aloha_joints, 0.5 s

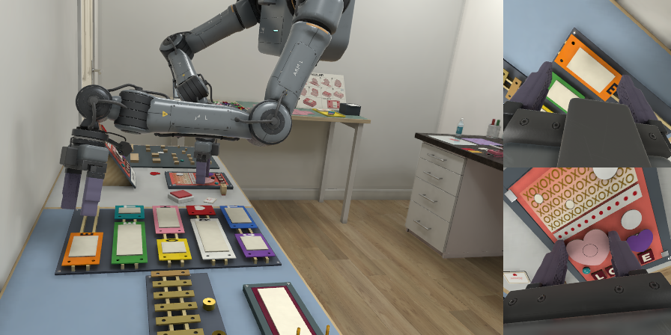R joints 59 20 -112 108 -68 -38 17, 241 -68 844, 0 0 -100, -34 -94 0, 58. L joints 19 16 -6 80 1 -91 26, 567 390 927, 13 30 -95, 45 -87 -21, 94. Torso joints 637. Base. Camera 475 1273 1276, -27 -92 -27, -96 25 10
[0.338, 0.285, -0.111, 1.399, 0.021, -1.591, 0.458, 1.00, 1.027, 0.346, -1.950, 1.890, -1.181, -0.659, 0.289, 0.62, 0.637, 0.000, 0.000, 0.000]

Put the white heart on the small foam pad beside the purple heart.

[0.339, 0.285, -0.111, 1.398, 0.021, -1.591, 0.458, 1.00, 1.034, 0.348, -1.944, 1.905, -1.198, -0.655, 0.306, 0.77, 0.637, 0.000, 0.000, 0.000]
